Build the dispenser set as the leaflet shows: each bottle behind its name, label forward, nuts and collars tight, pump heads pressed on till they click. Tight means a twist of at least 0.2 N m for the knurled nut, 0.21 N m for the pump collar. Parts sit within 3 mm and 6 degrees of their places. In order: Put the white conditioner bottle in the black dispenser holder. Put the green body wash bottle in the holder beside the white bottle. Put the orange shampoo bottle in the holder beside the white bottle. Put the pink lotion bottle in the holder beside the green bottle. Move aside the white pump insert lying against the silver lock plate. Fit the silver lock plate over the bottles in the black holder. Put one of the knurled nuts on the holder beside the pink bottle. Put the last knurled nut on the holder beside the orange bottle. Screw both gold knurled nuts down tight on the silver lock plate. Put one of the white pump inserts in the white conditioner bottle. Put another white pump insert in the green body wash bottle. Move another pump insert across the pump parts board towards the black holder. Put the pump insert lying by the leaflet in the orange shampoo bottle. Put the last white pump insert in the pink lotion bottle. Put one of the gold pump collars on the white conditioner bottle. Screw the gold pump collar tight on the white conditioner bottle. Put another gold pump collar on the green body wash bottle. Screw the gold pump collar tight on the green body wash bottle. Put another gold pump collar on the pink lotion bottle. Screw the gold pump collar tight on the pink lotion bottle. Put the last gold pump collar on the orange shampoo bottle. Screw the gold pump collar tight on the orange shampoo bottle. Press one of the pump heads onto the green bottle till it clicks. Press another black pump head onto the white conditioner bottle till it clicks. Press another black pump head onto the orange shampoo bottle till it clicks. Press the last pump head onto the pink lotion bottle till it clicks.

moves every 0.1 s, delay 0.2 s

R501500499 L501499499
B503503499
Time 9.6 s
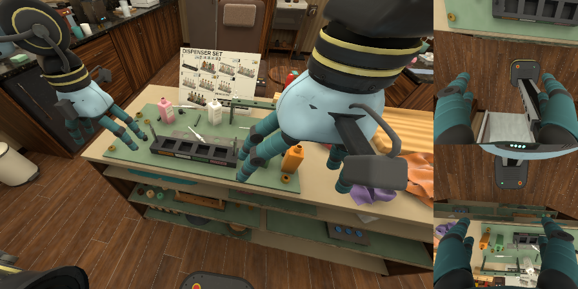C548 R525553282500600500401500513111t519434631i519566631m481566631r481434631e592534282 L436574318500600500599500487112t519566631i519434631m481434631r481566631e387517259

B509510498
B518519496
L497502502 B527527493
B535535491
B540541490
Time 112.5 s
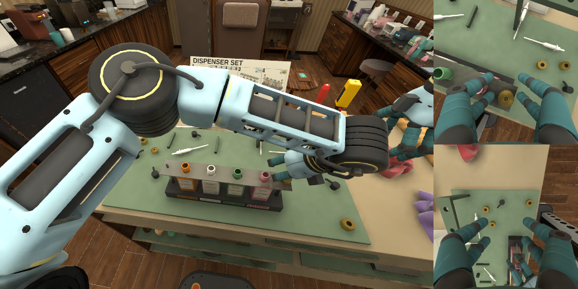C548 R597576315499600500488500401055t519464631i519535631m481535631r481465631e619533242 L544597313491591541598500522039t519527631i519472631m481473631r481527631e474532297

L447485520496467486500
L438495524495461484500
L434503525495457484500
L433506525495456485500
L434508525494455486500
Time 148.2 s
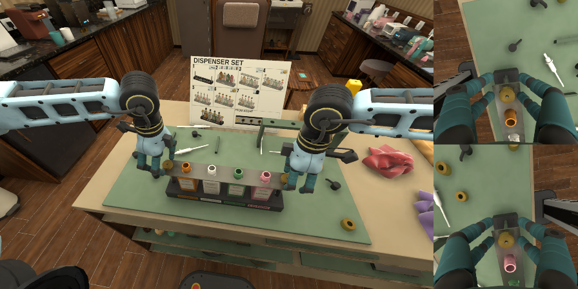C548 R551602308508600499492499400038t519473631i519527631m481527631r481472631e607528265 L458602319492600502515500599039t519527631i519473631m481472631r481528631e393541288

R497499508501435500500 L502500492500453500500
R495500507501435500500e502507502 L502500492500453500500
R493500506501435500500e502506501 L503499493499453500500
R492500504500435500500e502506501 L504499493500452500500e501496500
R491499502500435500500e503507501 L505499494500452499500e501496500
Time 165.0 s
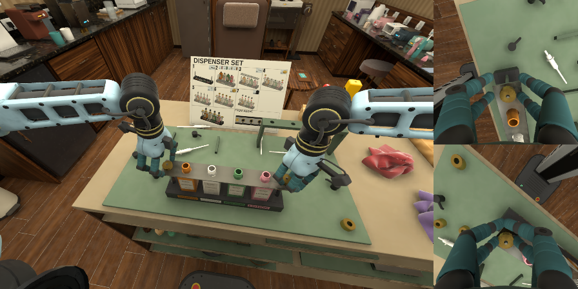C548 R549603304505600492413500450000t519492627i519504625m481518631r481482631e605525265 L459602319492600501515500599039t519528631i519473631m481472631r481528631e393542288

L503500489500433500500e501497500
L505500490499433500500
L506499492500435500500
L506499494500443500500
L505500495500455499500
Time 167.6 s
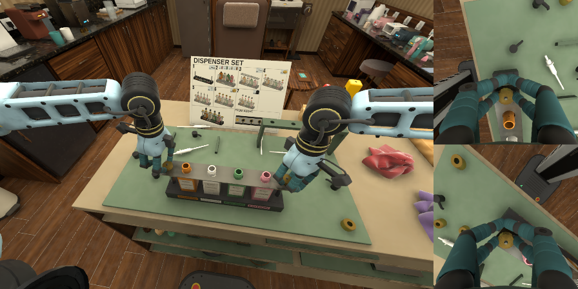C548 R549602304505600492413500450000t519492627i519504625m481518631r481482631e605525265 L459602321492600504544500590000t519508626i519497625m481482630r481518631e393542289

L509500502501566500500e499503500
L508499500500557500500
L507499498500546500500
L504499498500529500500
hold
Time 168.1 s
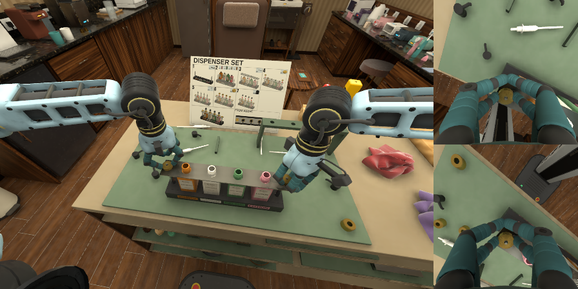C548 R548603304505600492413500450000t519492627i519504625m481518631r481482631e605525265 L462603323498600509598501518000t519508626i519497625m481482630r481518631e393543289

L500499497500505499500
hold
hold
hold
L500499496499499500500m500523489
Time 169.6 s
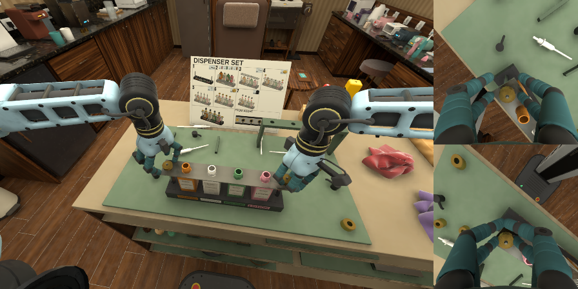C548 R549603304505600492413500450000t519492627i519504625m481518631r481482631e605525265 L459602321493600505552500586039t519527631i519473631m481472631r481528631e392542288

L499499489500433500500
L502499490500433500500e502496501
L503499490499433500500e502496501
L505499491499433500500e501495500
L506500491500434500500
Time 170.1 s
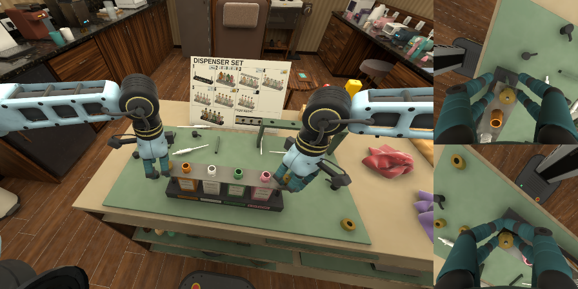C548 R549603304505600492413500450000t519492627i519504625m481518631r481482631e605525265 L459602316493600496448500585039t519527631i519473631m481472631r481528631e393541288

L506500493500443500500
L505500495500454500500
L504500497500471499500
hold
hold
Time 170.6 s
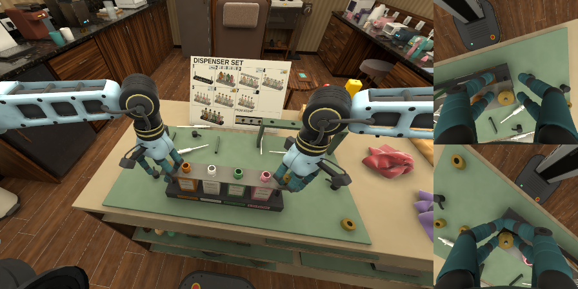C548 R549602304505600492413500450000t519492627i519504625m481518631r481482631e605525265 L461602314497600492406500533039t519527631i519473631m481472631r481528631e393540288

hold
hold
L499499500499501500500t500494500i500506500m500506500r500494500
L499499501499504500500t500488500i500512500m500512500r500488500
L498499501500514500500t500488500i500512500m500512500r500488500
L496499502500527500500t500497499i500505499m500505499r500496499
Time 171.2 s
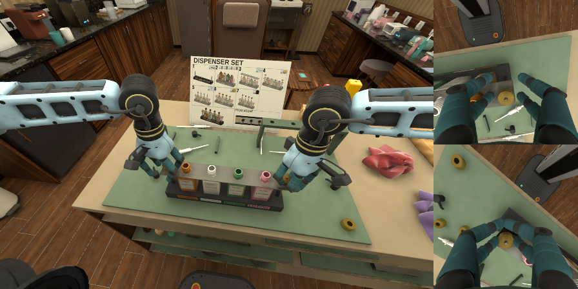C548 R549602304505600492413500450000t519492627i519504625m481518631r481482631e605525265 L461602314498600492405500530033t519524631i519475631m481475631r481525631e393540288

L494499503500543500500t500494497i500511496m500512495r500488496
L494500505500555500500t500489494i500518491m500522490r500479490e502500502
L494500506500563501500t500486493i500522488m500527487r500473487e502499502
L495499507501566501500t500490496i500515492e501499501
L497499508501567500500t500494498i500509496m500525488r500475488e501501501
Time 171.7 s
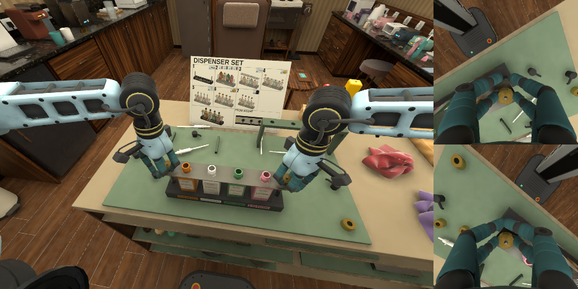C548 R549602304505600492413500450000t519492627i519504625m481518631r481482631e605525265 L459602316494600493433501574000t519509627i519495626m481482630r481518631e393541288

L499499508500567500500
L501499508500568500500
L502499508501568500500i500509495
L504499507501568500500
L506499506501567500500e500501500
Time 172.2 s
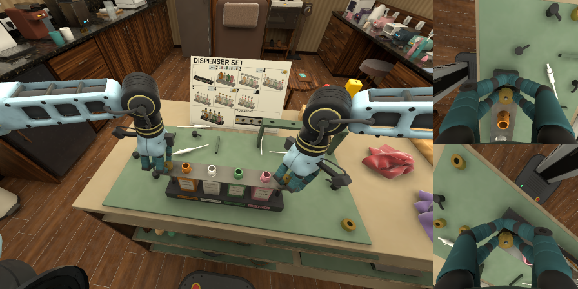C548 R549602304505600492413500450000t519492627i519504625m481518631r481482631e605525265 L458602320492600503535501594000t519508627i519496626m481482630r481518630e393542288

L508499504500567500500
L508499503500566500500
L508499501500558500500
L506499499500546500500
L504499498500529500500
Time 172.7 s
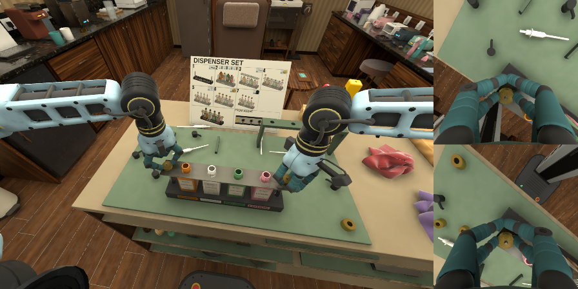C548 R548602304505600492413500450000t519492627i519504625m481518631r481482631e605525265 L461602323497600508595500533000t519508627i519496625m481483630r481518630e393543288

hold
hold
hold
hold
L499499497500499499500
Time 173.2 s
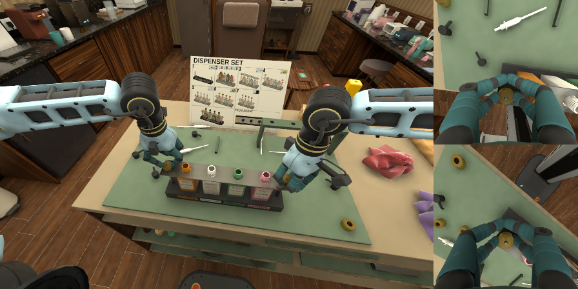C548 R548602304505600492413500450000t519492627i519504625m481518631r481482631e605525265 L463602323500600509600500500000t519508627i519496625m481483630r481518630e392544289

L499499496500496499500t500501500i500502499m500517493r500482493
L497499496500486499500t500511503i500488504m500502499r500497499
L496499495500473500500t500518504i500478506m500491501r500508501e501496500
L494499495500457500500t500517503i500478505m500490501r500509500e501494500
L492499495500444500500m500489500r500509500e503494501
L492500494500436500500m500495500r500504500e502496501
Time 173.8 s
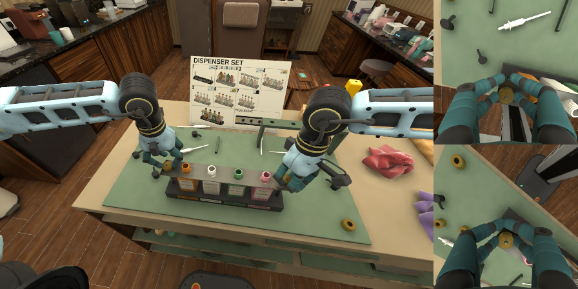C548 R549602304505600492413500450000t519492627i519504625m481518631r481482631e605525265 L462602323499600509598500519022t519521630i519483630m481479631r481523631e392543288

L492500493500434500500t500501500m500499500r500501500e502497501
L494500491500433500500e503497502
L496499490500433500500e502498502
L498499489500433500500e503497502
L499500489500433500500e502497501
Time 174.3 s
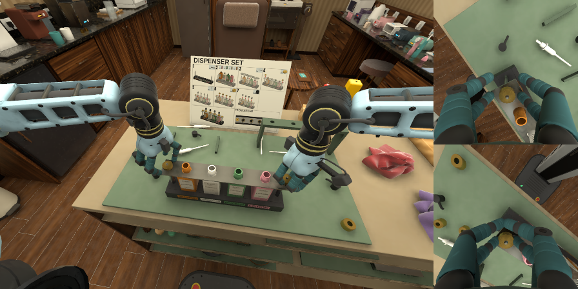C548 R549602304505600492413500450000t519492627i519504625m481518631r481482631e605525265 L458602320492600504534499594039t519528631i519473631m481472631r481528631e392542288

L501500490500433500500e502497501
L503500490499433500500e501497501
L505499491499433500500
L506499492500435500500
L506499493500443500500
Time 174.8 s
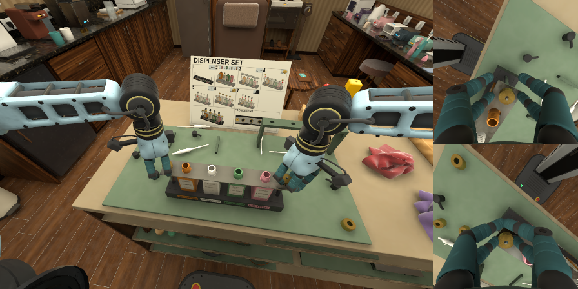C548 R549602304505600492413500450000t519492627i519504625m481518631r481482631e605525265 L459602316492600495440499580039t519528631i519473631m481472631r481528631e393541288

L505500495500454500500
L503500497500471499500
L502500498
hold
hold
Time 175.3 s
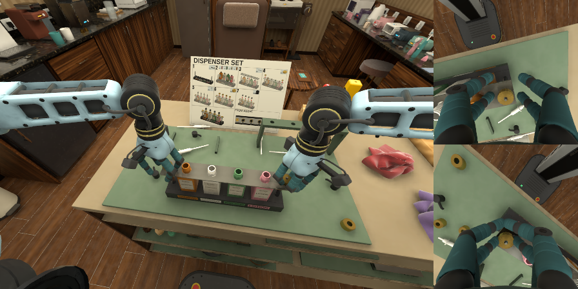C548 R549602304505600492413500450000t519492627i519504625m481518631r481482631e605525265 L461602314497600492405499532039t519528631i519473631m481472631r481528631e393541288

hold
L499499500500501500500t500495500i500506500m500506500r500494500
L499499501500503500500t500488500i500512500m500512500r500488500
L498499501500512500500i500512500m500512500r500488500
L497500501500523500500t500498500i500504499m500504499r500496499
L495500502500536500500t500496498i500510496m500511496r500490496e502499501
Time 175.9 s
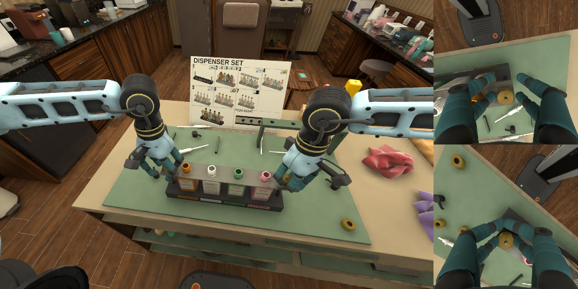C548 R549602304505600492413500450000t519492627i519504625m481518631r481482631e605525265 L461602314497600492405500532024t519520631i519480631m481479631r481521631e393541288

L494500503500547500500t500490495i500518492m500521491r500480491e502499501
L494500505500553500500t500486494i500522489m500526488r500474488e501500501
L495499506500556500500m500526488e501500501
L496499506501556501500t500495498i500508496m500525488
L498499506501555501500
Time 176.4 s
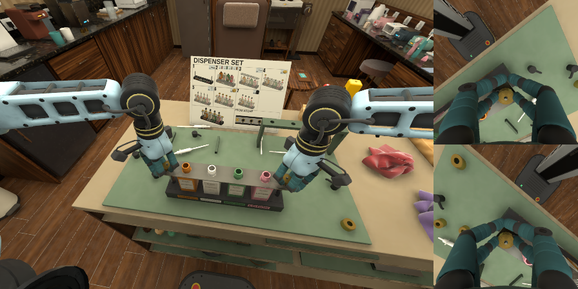C548 R549602304505600492413500450000t519492627i519504625m481518631r481482631e605525265 L459602316493600494440500580000t519509627i519497625m481482631r481518630e393541288

L499499506501548500500
L500499504500539500500
L500499502500524500500
L500499500500512500500
hold
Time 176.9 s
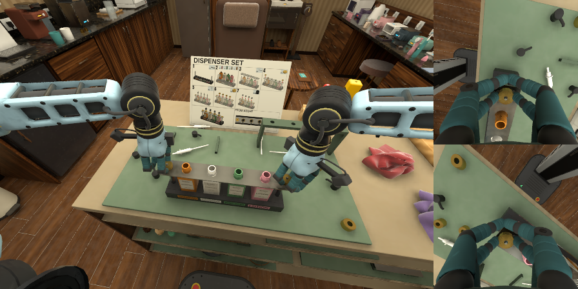C548 R549602304505600492413500450000t519492627i519504625m481518631r481482631e605525265 L458602319491600501506500600000t519509627i519497625m481482630r481518630e393542288

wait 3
Rt500504498i500493496m500476488r500523489
R500500498501499500500t500496501i500504501m500487494r500512495
Rt500485504i500518505m500502499r500497500
R501499499500497500500t500481504i500523505m500509500r500491500
R502499500500489500500m500510501r500490501
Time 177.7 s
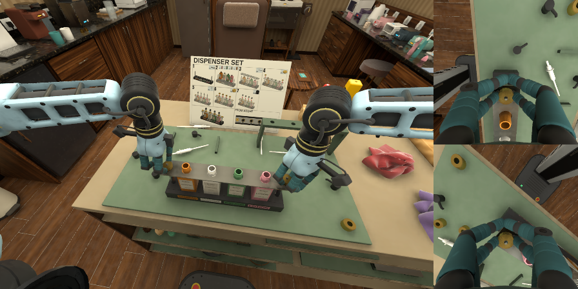C548 R549602304505600493414500450000t519490627i519506626m481519631r481481631e605525265 L458602319491600501512500599000t519509627i519497625m481482630r481518630e393542288

R503499501500477501500i500511502
R504500502500463501500m500503500r500497500
R505500504500452500500e502505502
R504500505500445500500e501504502
R504499506500442500500e501505502
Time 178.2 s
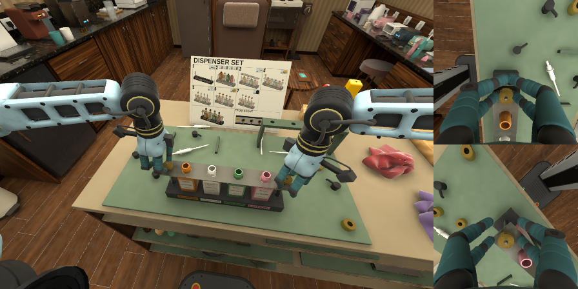C548 R550602305506600494432500426038t519473631i519527631m481528631r481472631e606527265 L458602319491600501512500599000t519509627i519497625m481482630r481519630e393542288

R502499507501442500500e502506502
R501499508501442500500e503507502
R499500507501441500500e502507502
R498500507500442500500e502507502
R497500505500450500500e502506501
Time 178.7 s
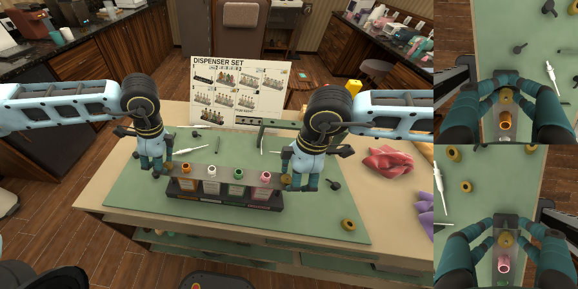C548 R551603308508600501511500401039t519472631i519528631m481528631r481472631e607529265 L458603319491600501512500599000t519509627i519497625m481482630r481519630e393542288

R497499504500460500500e502505501
R498499502501475500500e502503500
hold
hold
hold
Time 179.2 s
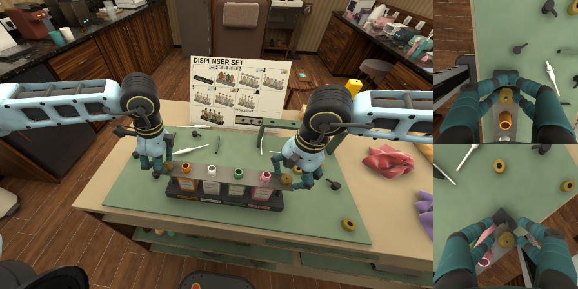C548 R550602311506600506566500425039t519472631i519528631m481528631r481472631e608531265 L458602319491600501512500599000t519509627i519497625m481482630r481518630e393542288

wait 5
R501500498500501500500t500502500i500497500m500498500r500502500
R501500498500502500500t500512500i500488500m500488500r500512500
Ri500488500
R501499498500502500500t500508500i500492500m500492500r500508500
R501499498500507500500t500507497i500488496m500489496r500511496
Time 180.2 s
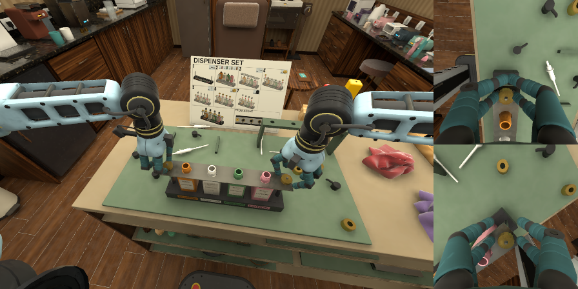C548 R550602311506600506566500425026t519479631i519521631m481522631r481478631e608531265 L458602319491600501512500599000t519509627i519497625m481482630r481519630e393542288

R502500497500514500500t500515493i500476488m500475488r500526488
R502500496500520500500t500521488i500467479m500464478r500537478
R502499495500524500500t500515492i500477485m500466480r500535480
R502499495500525500500t500510495i500484490m500468482r500533482
R502499495500525500500t500509495m500469483r500532482
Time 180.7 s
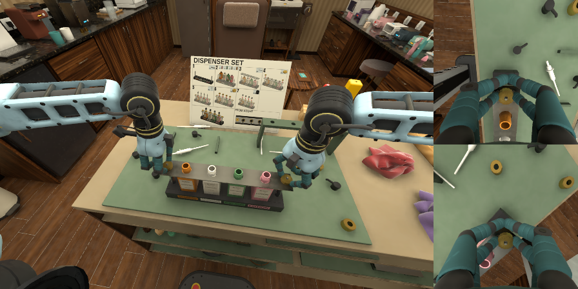C548 R550603310507600505553500415000t519493626i519503625m481517630r481482631e608531265 L458602319491600501512500599000t519509627i519497625m481482630r481518630e393542288

R502499495500525500500i500485491m500470483r500531483e497495500
R502499495500524500500t500509496i500486491m500470484r500531484
R501499496500520500500
R500499500500493500500
hold
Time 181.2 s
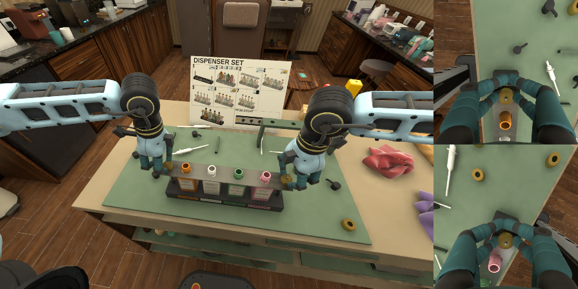C548 R551603308508600502520500402000t519492627i519503625m481517630r481482631e608529265 L458602319491600501512500599000t519509627i519497625m481482630r481518630e393542288

hold
Rt500509495
hold
Rt500508496i500487492m500471485r500530485
R500499498500499500500t500503498i500494496m500478489r500523489
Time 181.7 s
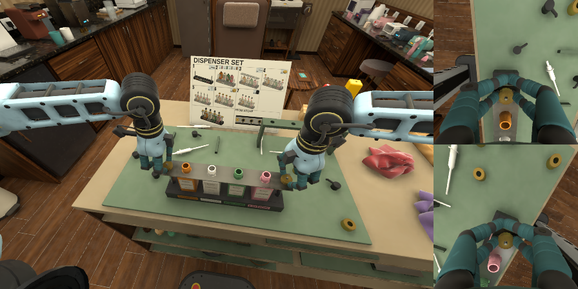C548 R551602309508600502529500404000t519492627i519503625m481517630r481482631e608530265 L458602319491600501512500599000t519509627i519497625m481482630r481519630e393542288

Rt500491502i500509503m500494497r500506497
Rt500482504i500522505m500508500r500493500
Rt500482504i500523506m500510501r500491501
Rm500511501r500490501
R500498499m500506501r500494501
Rm500502500r500498500
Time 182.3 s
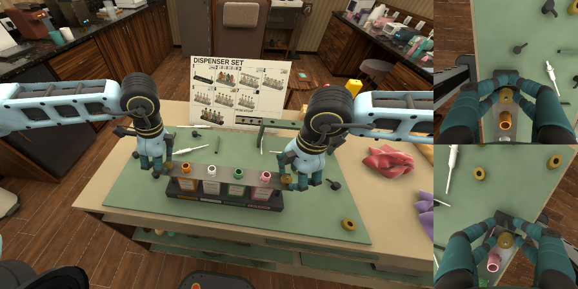C548 R551602309508600502530500404034t519474631i519524631m481526631r481474631e608530265 L458602319491600501512500599000t519509627i519497625m481482630r481519630e393542288

hold
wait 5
R501500499500502500500t500504500i500495500m500495500r500505500
Rt500512500i500487500m500488500r500512500
Rt500512500m500488500r500512500
R500500498501502500500t500503499i500494498m500495499r500506499
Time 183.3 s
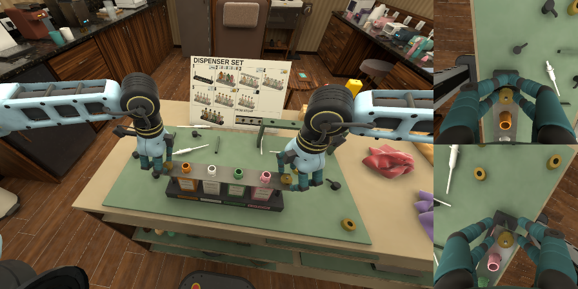C548 R551602309508600502529500404034t519475631i519525631m481526631r481474631e608530265 L458602319491600501512500599000t519509627i519497625m481482630r481518630e393542288

R500500497501506500500t500510496i500482492m500482493r500519492
R500500497500512500500t500519491i500470483m500468483r500532483
R500499496500517500500t500524487i500465476m500460474r500540474
R500499496500519500500t500516490i500477483
R500499495500520500500t500514492i500481487m500463478r500537477
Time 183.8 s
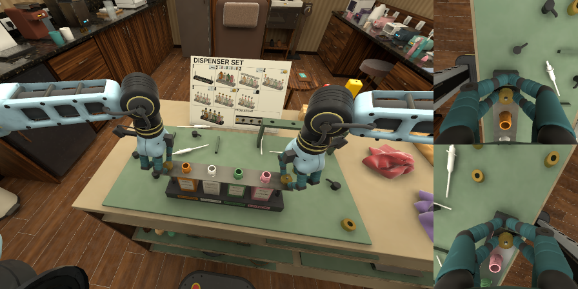C548 R551602308508600502517500401000t519492627i519502625m481518630r481482631e608530265 L458602319491600501512500599000t519509627i519497625m481482630r481518630e393542288

R500499495500520500500t500512493i500482488m500465479r500535478
R500499496500514500500t500512494i500483489m500466480r500535480
R500499497500508500500r500534480
R500499498t500512494i500484489m500466481
Rm500467481
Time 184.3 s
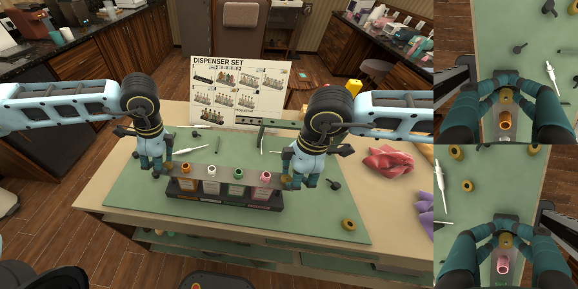C548 R551602307509600500494500400000t519492627i519502625m481518630r481482631e608529265 L458602319491600501512500599000t519509627i519497625m481482630r481518630e393542288

Rt500511494i500484490r500534481
hold
R500499498500502500500r500533481
R500499498500507500500
R499499497500513500500
R499499496500518500500
R499499496500518500500
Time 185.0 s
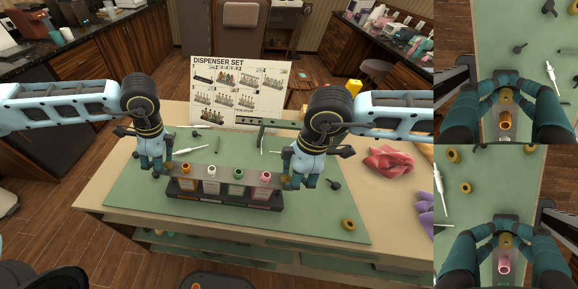C548 R551602307509600499487500401000t519492627i519502625m481518630r481482631e607529265 L458602319491600501512500599000t519509627i519497625m481482630r481518630e393542288

R499499497500514500500
Rr500534481
R500499498
hold
hold
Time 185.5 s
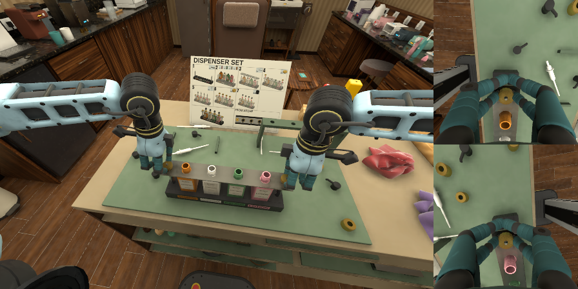C548 R551602306508600497471500404000t519492627i519502625m481518630r481482631e607529265 L458602319491600501512500599000t519509627i519497625m481482630r481518630e393542288

hold
R500499499500500500500t500509495i500487492m500470484r500530483
Rt500498500i500502500m500484493r500516493
Rt500486504i500519506m500503500r500497500
Rt500482504i500525506m500509500r500490500
R500498498m500510500r500490500
R500497498500501500500r500492500
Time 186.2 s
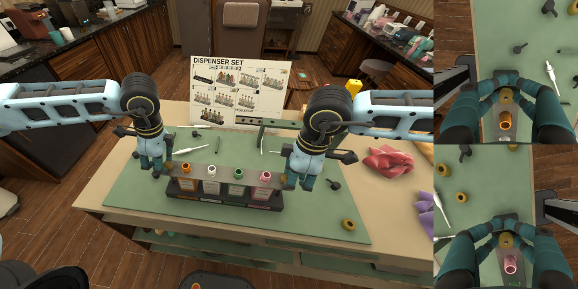C548 R551602306508600497471500404026t519477631i519519630m481523631r481477631e607529265 L458602319491600501512500599000t519509627i519497625m481482630r481518630e393542288

Rm500503500r500497500
hold
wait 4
L501499498500501500500t500492496i500511493m500529485r500471485
Lt500487493i500518487m500536478r500464478
L501499498500502500500t500486492i500519486m500537477r500463477
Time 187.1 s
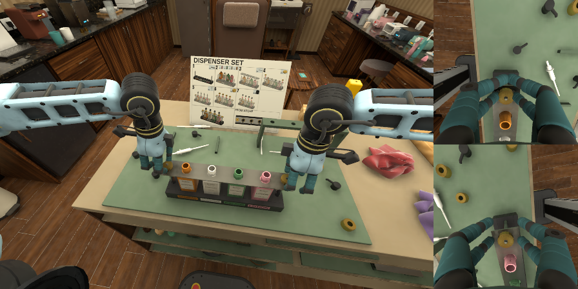C548 R551602306508600497470500404038t519473631i519527631m481528631r481472631e607529265 L458602319491600501512500599000t519509627i519498625m481482630r481518630e393542288

L501499498500502500500
L501499499500508500500
L501499500500514500500r500462477
L501499501500520500500
L502499501500522500500
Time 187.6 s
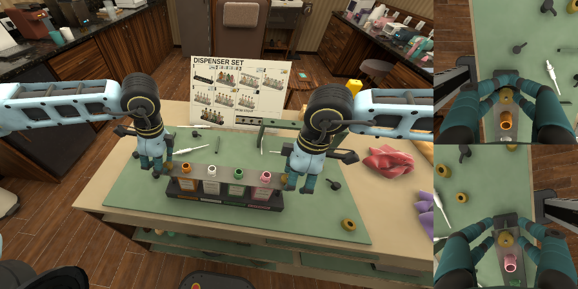C548 R551602306508600497470500404038t519473631i519527631m481528631r481472631e607529265 L458602319491600501518500598000t519508626i519498624m481483630r481518630e393542288

L502499501500524500500
L502499501500524500500
L503499501500524500500
L503499501500524500500
L503499501500524500500
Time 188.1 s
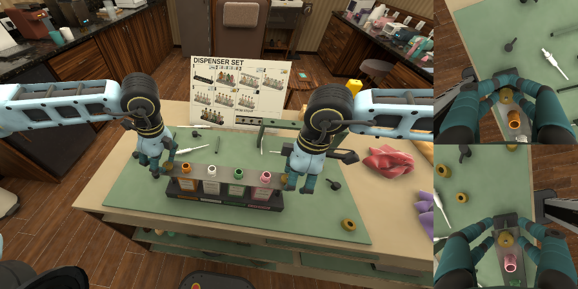C548 R551602306508600497470500404038t519473631i519527631m481528631r481472631e607529265 L459602321492600504548500588000t519508626i519498624m481483630r481518630e393543288

L503499501500524500500
L504499500500524500500e500498500
L504499500500525499500
L504499500500525500500
L504499500500523500500
